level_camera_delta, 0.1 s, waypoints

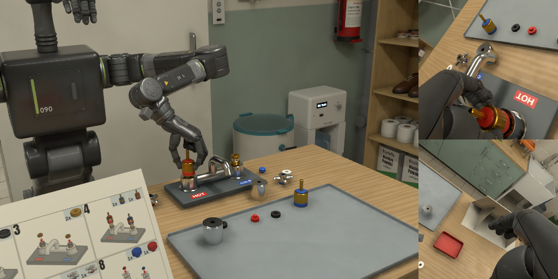R -283 61 1002, 0 100 0, 47 0 -88, 96, tips 15 -12 123, 21 106 124, 4 106 125, -13 107 122, -28 104 102. L -75 463 1076, -1 100 -1, -100 -1 6, 26, tips 15 -26 124, 23 -67 125, 5 -67 124, -10 -43 56, -22 -42 51. Camera 1402, -1 34 94, 100 4 0

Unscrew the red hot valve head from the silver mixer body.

R500500500500501500500 L500500500502458499486t502487496i500506499m500505499r501501500l500500500
